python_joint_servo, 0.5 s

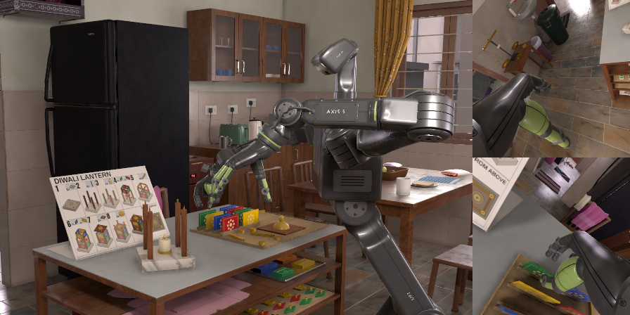R joints 75 77 -95 90 49 -51 71, 489 -531 106, 0 0 -100, 78 -62 0, 35, tips 15 22 125, 24 72 126, 6 72 125, -10 40 66, -21 39 60. L joints 57 119 -46 135 95 -54 26, 313 398 326, 1 0 -100, -100 0 -1, 96, tips 15 12 123, 21 -106 124, 4 -106 125, -13 -107 122, -28 -104 102. Torso joints 452. Base. Camera 285 1632 574, 3 -99 -12, -100 -4 1
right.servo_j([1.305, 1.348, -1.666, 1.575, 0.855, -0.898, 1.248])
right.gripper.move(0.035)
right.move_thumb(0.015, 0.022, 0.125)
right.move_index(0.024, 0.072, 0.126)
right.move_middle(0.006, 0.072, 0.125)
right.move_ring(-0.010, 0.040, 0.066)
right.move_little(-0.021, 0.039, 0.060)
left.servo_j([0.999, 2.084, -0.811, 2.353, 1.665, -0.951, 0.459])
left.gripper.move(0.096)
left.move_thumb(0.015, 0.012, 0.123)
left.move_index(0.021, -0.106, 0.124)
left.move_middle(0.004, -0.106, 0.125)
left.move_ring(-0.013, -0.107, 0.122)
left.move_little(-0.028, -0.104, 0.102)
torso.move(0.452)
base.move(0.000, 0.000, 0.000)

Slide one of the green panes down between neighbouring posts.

right.servo_j([1.287, 1.339, -1.671, 1.568, 0.839, -0.883, 1.268])
right.gripper.move(0.019)
right.move_thumb(0.016, 0.031, 0.123)
right.move_index(0.023, 0.063, 0.125)
right.move_middle(0.006, 0.064, 0.124)
right.move_ring(-0.010, 0.040, 0.065)
right.move_little(-0.021, 0.039, 0.059)
